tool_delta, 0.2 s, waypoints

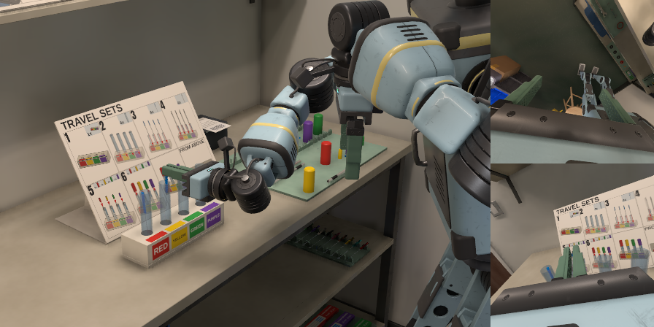R -160 619 1387, -85 2 53, 53 7 85, 5. L 168 426 1016, 0 100 0, 6 0 100, 110. Base. Camera 807, 0 40 92, 100 -1 0

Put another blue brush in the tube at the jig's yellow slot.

R487501500500500500495 L500500500
